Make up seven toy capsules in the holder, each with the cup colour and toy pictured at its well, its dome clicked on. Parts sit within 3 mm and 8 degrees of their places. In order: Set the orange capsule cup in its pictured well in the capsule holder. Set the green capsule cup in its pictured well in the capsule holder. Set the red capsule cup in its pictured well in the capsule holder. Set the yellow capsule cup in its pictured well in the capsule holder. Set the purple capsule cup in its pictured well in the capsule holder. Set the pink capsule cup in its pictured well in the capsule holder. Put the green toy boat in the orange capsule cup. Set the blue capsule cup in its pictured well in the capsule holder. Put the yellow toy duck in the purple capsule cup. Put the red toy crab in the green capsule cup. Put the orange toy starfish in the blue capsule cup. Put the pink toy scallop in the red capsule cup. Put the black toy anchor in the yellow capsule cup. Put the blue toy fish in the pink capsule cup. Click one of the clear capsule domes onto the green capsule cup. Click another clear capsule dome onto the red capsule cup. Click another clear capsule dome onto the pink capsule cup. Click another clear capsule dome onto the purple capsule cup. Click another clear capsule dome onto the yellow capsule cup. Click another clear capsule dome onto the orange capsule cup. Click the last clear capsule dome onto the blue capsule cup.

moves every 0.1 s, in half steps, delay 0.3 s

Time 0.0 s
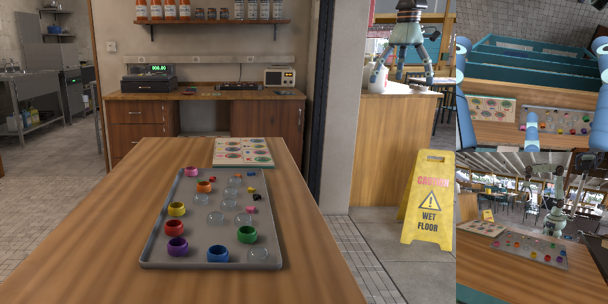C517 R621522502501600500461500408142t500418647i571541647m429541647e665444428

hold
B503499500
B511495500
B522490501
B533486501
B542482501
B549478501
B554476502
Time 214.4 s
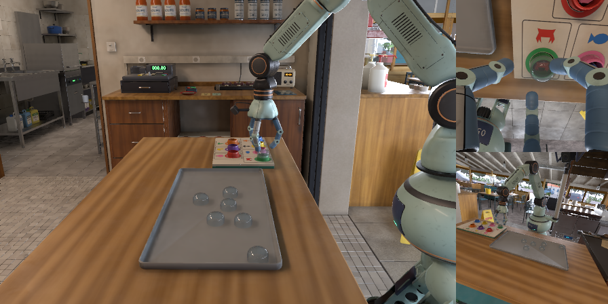C517 R523574515500600500545500589050t500467646i529516646m471517646e584457482

R452502391
R454502391498496500500
R454502391498494502500
R454506391498494502500
R456520403500496500500
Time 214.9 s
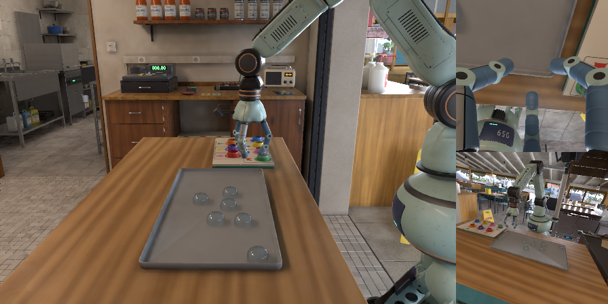C517 R510573485501600501541499591050t500466646i529516646m471517646e578458471

R462534415500496500500
R477540448498496500500
R494536482
R500522498
R500510502
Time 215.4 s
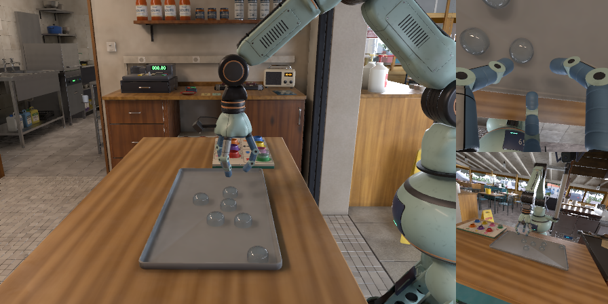C517 R499578459501600501537499593050t500466646i529516646m471517646e569465462

R500504500
hold
hold
hold
R500520502
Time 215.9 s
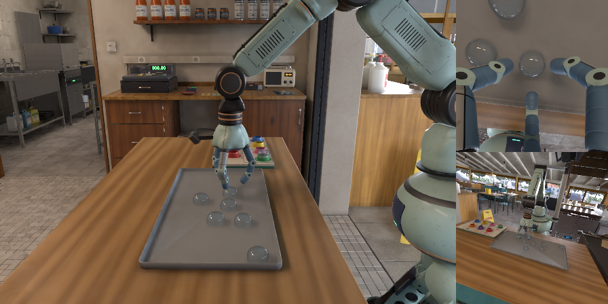C517 R499582458501600500536500593050t500466646i529516646m471517646e568466462

R500538502
R500538500t500503499i496498499m504498499
R500530500t500502500i499499500m502499500
R500516500t500503500i497498500m503498500
Rt500498501i501501501m499501501
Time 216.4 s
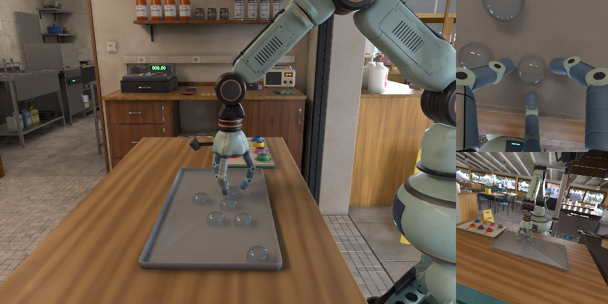C517 R499588459501600500536500593049t500467646i528516646m472516646e565469462

Rt500502499i496498499m504498499
Rt500504500i497498500m503498500
Rt500507500
Rt500503501i498499501m503498501
Rt500498501i497498501
Rt500501500i500501500m499500500
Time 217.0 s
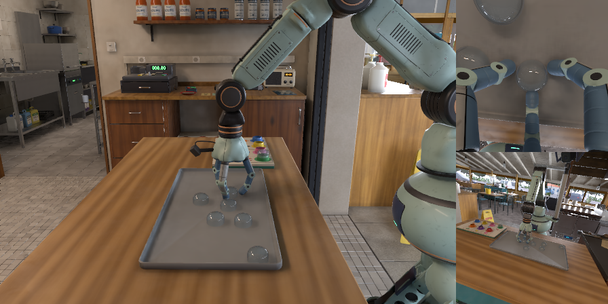C517 R499590459500600500536500593040t500471646i524514646m476514646e564470462

Rt500505498i496498498m504498498
Rt500507498i495497497m506497497
Rt500504498i496497498m505497498
Rt500503499
hold
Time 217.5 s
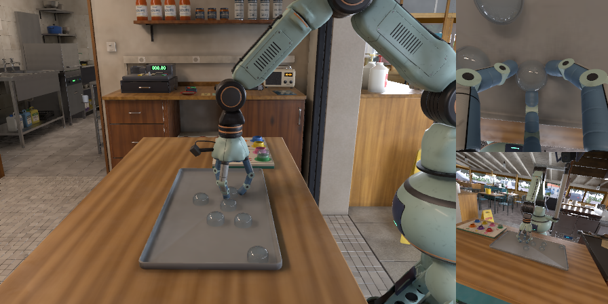C517 R499590459500600500536500593038t500473646i523514646m477514646e564470462

hold
R500482500i496498499
R500460502
R502432516
R503418538
R503436576
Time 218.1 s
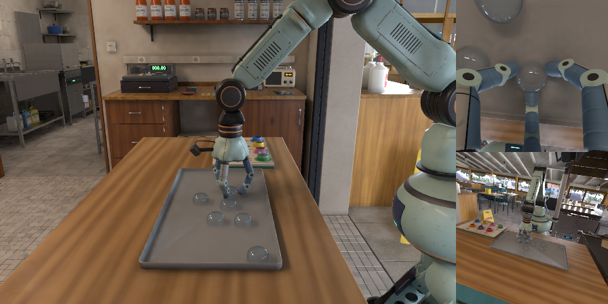C517 R499588459501600500536500593037t500473646i523513646m477513646e566468462

R502464608t500504499i495497499m506498499
R502486626t500505499i495496498m507497498
R504496628t500504499i496497499m505498499
R504500626
R506500628t500503499
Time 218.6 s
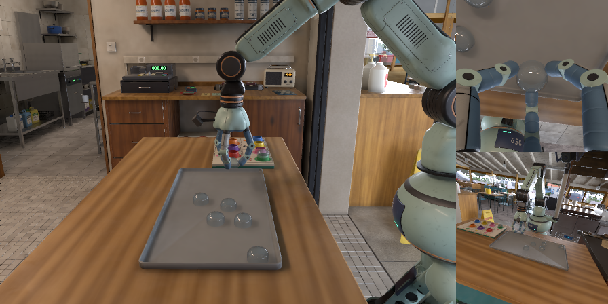C517 R499573477500600500536500593037t500474646i523513646m477513646e573463471

R504500626
R504500626502500502500t500504499i495497498m505497498
R504508622i495498498
R504516612
R501526576
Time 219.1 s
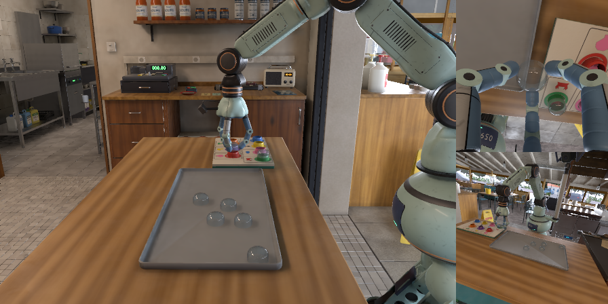C517 R501572512500600499536501593037t500474646i523513646m477514646e572468486

R501528540i495497498
R500520514i496497499
R500510502t500503499m505498499
hold
R500502500
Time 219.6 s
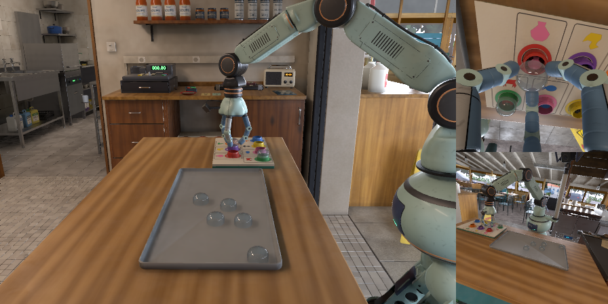C517 R501578533500600499536500593036t500474646i523514646m477513646e569476495

hold
hold
R500512500
R502524500
R502522500
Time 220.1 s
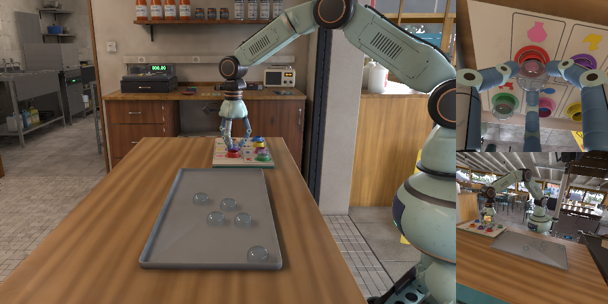C517 R501579533500600500536500593037t500474647i523514647m477514647e569476495

R500512500
R500506500
R500506500
hold
hold
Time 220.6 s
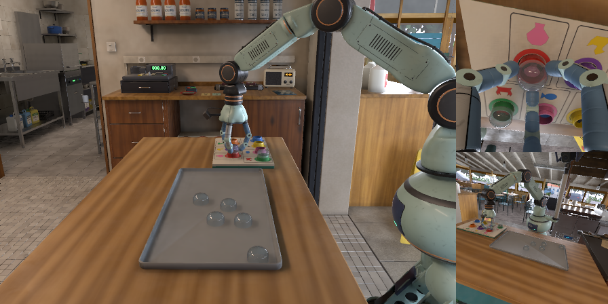C517 R502583533500600500536500593037t500474647i523514647m477514647e568478496

hold
R500506500t500506498i491496497m509495496
R500514500t500509497i488494495m512494495
R500514500
R500514500t500510497i487494495m512493495
Rt500511496i486493494m514492494
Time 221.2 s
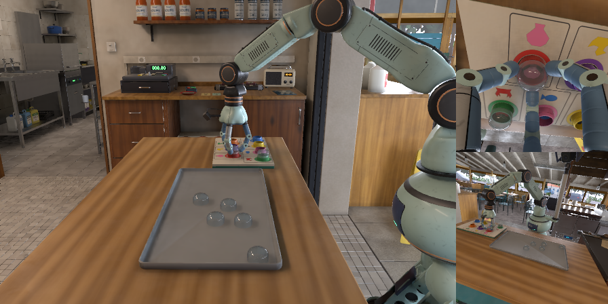C517 R502584533500600500536500593036t500474646i523513646m478514646e568478496

Rt500509497i489494496m511494496
R500502500t500503499i496498499m504498499
R500496500t500498500i501500500m499501500
R500496500t500496500i503501500m497502500
Rt500495500i504502500m496502500
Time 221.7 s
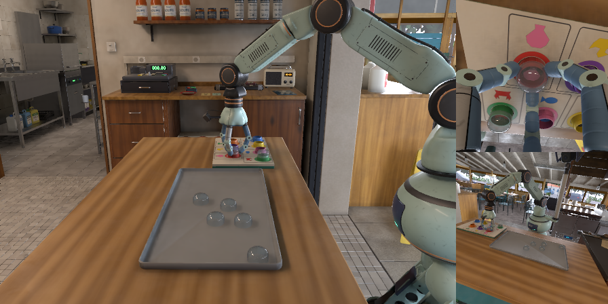C517 R502585533499600500536500593035t500475646i522513646m478513646e568479496

R500498500t500494500i505503500m495502500
Rt500496500
hold
hold
hold
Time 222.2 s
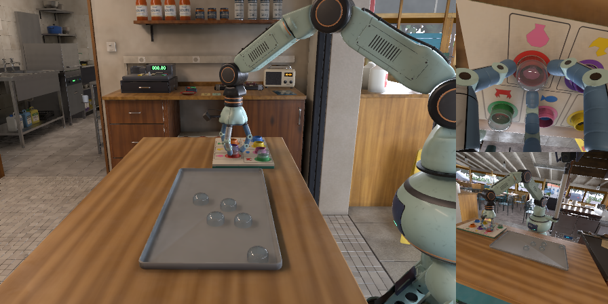C517 R502584533500600500536500593047t500468646i527516646m473516646e568478496

R500482498
R498464492t500499500
R491452466500498500500
R483448434
R476464404500498500500
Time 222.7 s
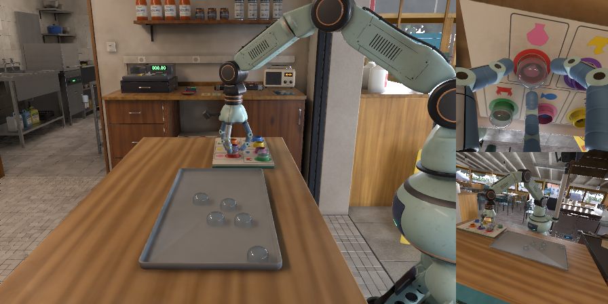C517 R501580533500600500536500593050t500467646i529517646m471516646e569476495

R472484387500496500500
R470498381
R470502381498496498500
R470500383498496498500
R470500383500496500500
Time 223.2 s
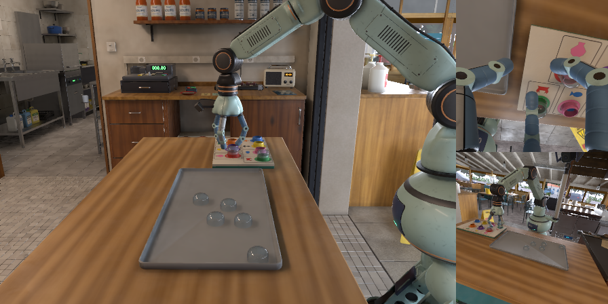C517 R495573507499600501533500594051t500466646i529517646m471516646e569470482

R470500381500496500500
R470502381498496500500
R470502383498494500500
R470506385
R472520393498496500500
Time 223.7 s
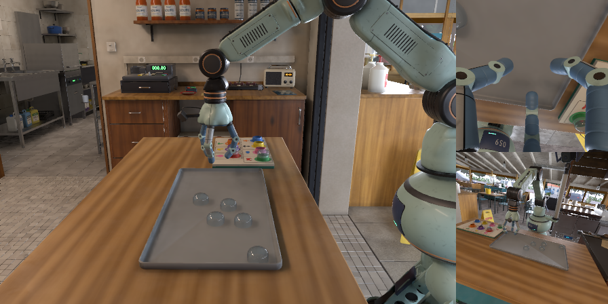C517 R488572478500600501530499595051t500466646i529517646m471516646e566470471

R476534406498496500500
R485540442m499501500
R496536478500498502500
R500526496
R500512500
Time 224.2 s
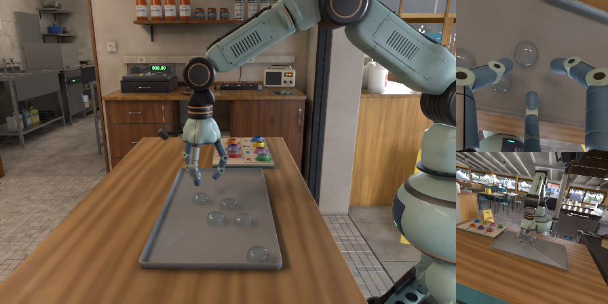C517 R480579449501600501526499596051t500466646i529517646m471517646e558478457

hold
hold
hold
R500520502
R500538502
R500540500t500503499i496497499m504497499
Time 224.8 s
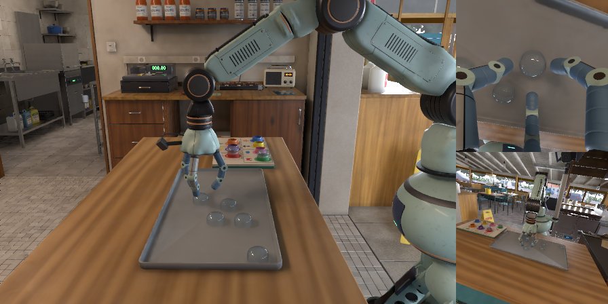C517 R480582448500600501526499597052t500466646i529517646m470517646e557479456

R500530500t500503500i498499500m502498500
R502516500i497498499m503498499
R500504500i500500501m500500501
Rt500502500i497498500m504498500
Rt500503499i495497499m505497499
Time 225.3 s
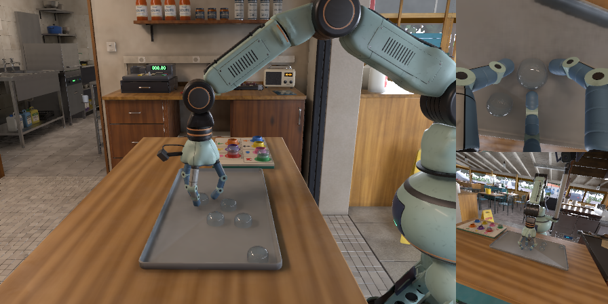C517 R481590449500600501526499597046t500468646i527515646m473515646e555483456

Rt500505499i493496498m507496498
Rt500505499i494497498m506497498
Ri495497499
Rt500504499m505498499
hold
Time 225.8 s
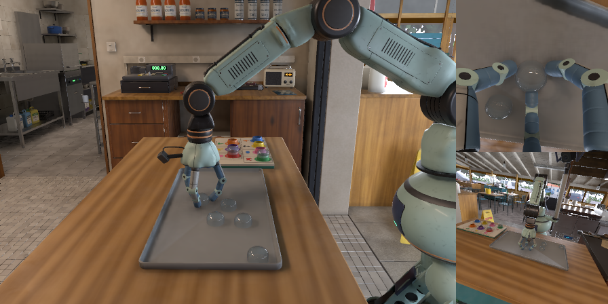C517 R480590449500600501526499597038t500472646i522513645m477513645e555483456

hold
R500484500
R502466502
R506440510
R514422524
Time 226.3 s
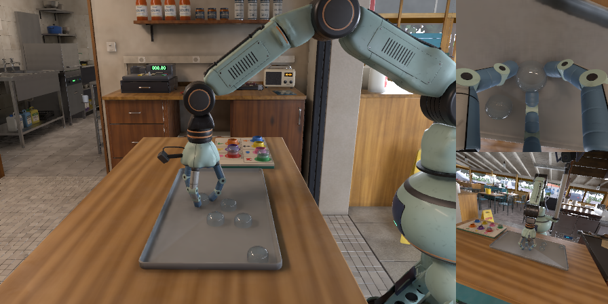C517 R480590449500600501526500597036t500472646i522513646m478513646e555483456

R527432553
R540458581
R548480599
R552494605
R552500605
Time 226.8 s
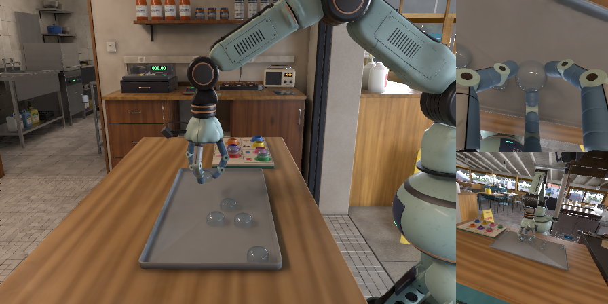C517 R485574457500600500526500597036t500472646i522513646m478513646e564471462

R552500607
R552500607
R552498607
R552500607
R550500605
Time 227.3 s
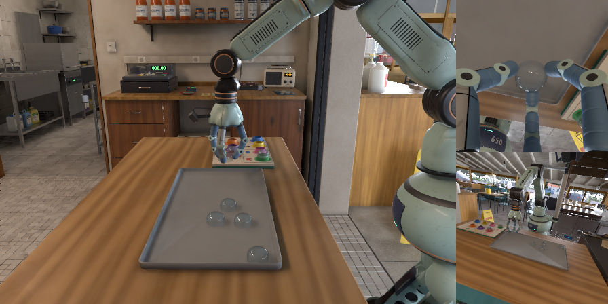C517 R497573483500600500526500597036t500472646i522513646m478513646e571464472

R552500605
R550498605
R552500607
R552502603
R550510601
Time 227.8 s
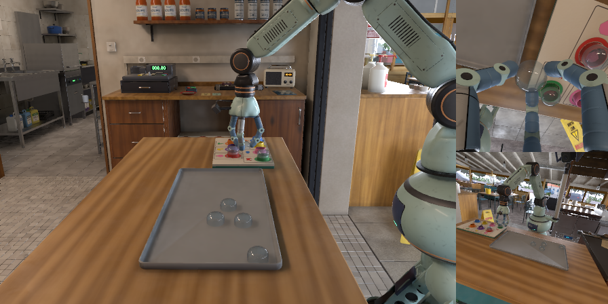C517 R512572515500600500526500597036t500472646i522513646m478513646e579461486

R544518591
R529526561
R515526530
R504520510i495498498m504497499
R500510502
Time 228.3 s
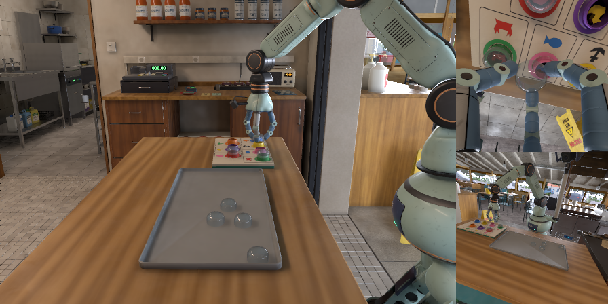C517 R524575539500600499526501597036t500472646i522513646m478513646e582464495

R500504500502500500500
hold
hold
R498512500
R498524502
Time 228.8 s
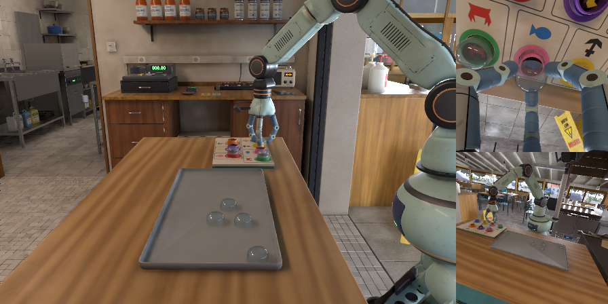C517 R526579543500600500526500597036t500472646i521513645m477513646e582466498

R498522502
R500512500
R500506500
R500504500
R500504500i496496499m505498498
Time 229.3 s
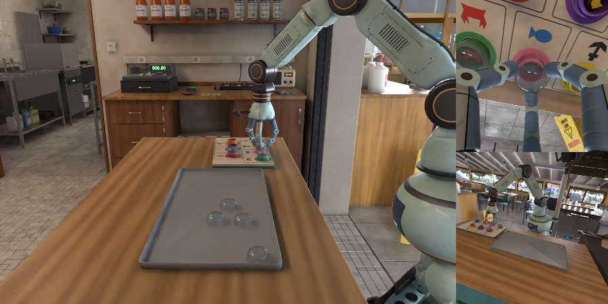C517 R526583544500600500526500597036t500472646i521513645m477513646e580468499

hold
hold
hold
R500506500t500507498i491495496m509495496
R500514500t500511496i486492493m514492494
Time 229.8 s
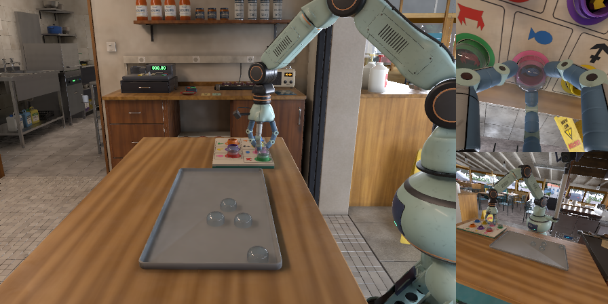C517 R526584543500600500526500597036t500472646i522513646m478513646e580468499

R500514500i486492493
R500514500
R500514500
R500510500t500508498i490494496m510494496
R500502500t500503499i497498499m504498499
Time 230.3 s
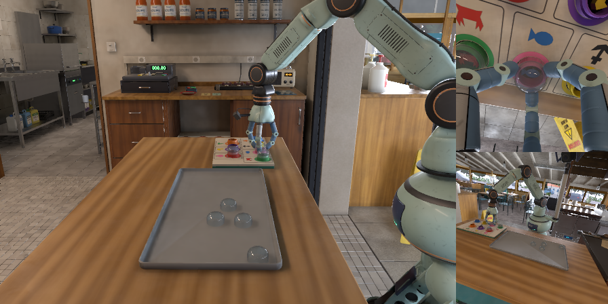C517 R526585543500600500526500597035t500473645i521512645m478512645e580469500

R500496500t500499500i501500500m499501500
R500496500t500497500i503501500m497502500
Rt500497500i502501500
hold
Ri503502500m498501500
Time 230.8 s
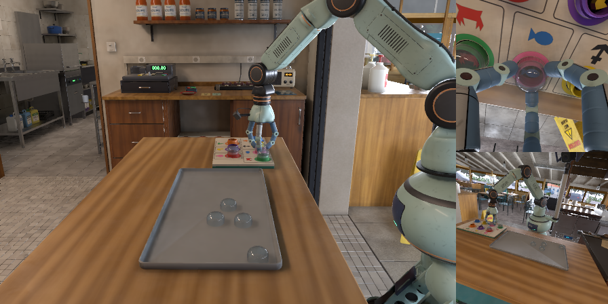C517 R526584543500600500526500597039t500471646i523513645m477514645e580468500

Rt500499501i503502501m497502501
Rt500498501i504502501
Ri503502501m497501501
Rm498501501
Rt500499500
hold
R500496500
R500484498
R498468494t500499500i501501500m499501500
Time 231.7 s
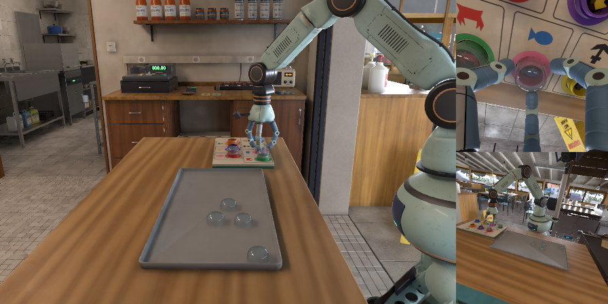C517 R526584543500600500526500597049t500467647i528516646m471516647e580468500

R491454472
R485448444
R478462414500498500500
R470482397498496500500
R468496387
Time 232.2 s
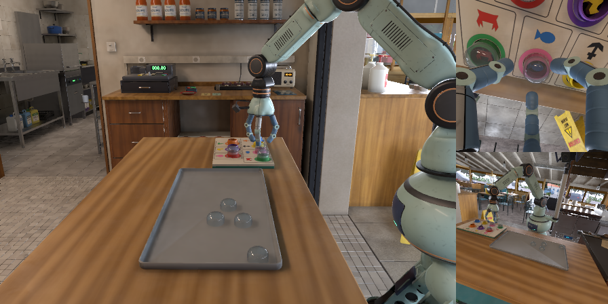C517 R524575537500600501526499597051t500466647i529517646m471517647e583463494

R470500387498498498500
R470500387500496500500
R468500389500496500500
R468500387498496500500
R468500387
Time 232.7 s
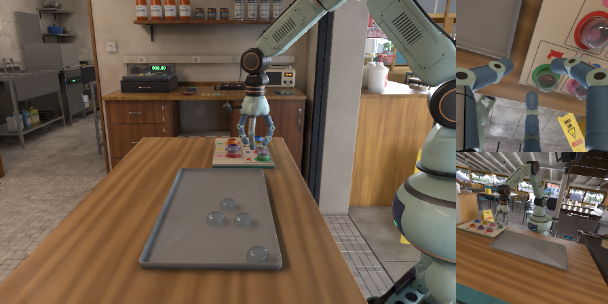C517 R516572508500600501523499597052t500466647i529517646m470517647e582458481

R468500389498496500500
R470500389
R470502389498496500500
R468502389
R468502389498498500500
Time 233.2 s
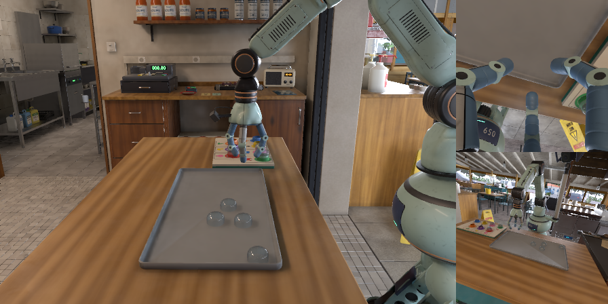C517 R509572480501600501519499598052t500466647i529517646m470517647e579458471

R470506389498496500500
R472520397
R476534414498498502500
R485540448498498502500
R494536482
